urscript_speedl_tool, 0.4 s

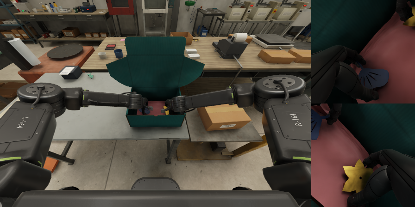R 82 539 395, 0 100 0, -18 0 98, 59, tips 12 0 105, 20 73 105, 5 70 105, -8 36 47, -18 35 43. L -71 538 409, 0 100 0, -16 0 -99, 60, tips 13 -2 105, 20 -73 105, 5 -77 106, -9 -36 47, -18 -35 43. Base. Head 0 50. Camera 577, 0 77 64, 100 0 0

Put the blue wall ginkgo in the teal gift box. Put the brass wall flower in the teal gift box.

speedl(in_tool([0.000, 0.000, 0.003, 0.00, 0.00, 0.00]), a=5) # right
rq_move(116) # right
set_thumb([0.000, 0.000, 0.000]) # right
set_index([0.000, 0.000, 0.000]) # right
set_middle([0.000, 0.000, 0.000]) # right
set_ring([0.000, 0.000, 0.000]) # right
set_little([0.000, 0.000, 0.000]) # right
speedl(in_tool([0.000, 0.000, 0.002, 0.00, 0.00, 0.00]), a=5) # left
rq_move(112) # left
set_thumb([0.000, 0.000, 0.000]) # left
set_index([0.000, 0.000, 0.000]) # left
set_middle([0.000, 0.000, 0.000]) # left
set_ring([0.000, 0.000, 0.000]) # left
set_little([0.000, 0.000, 0.000]) # left
set_base([0.000, 0.000, 0.000])
set_head([0.00, 0.00])
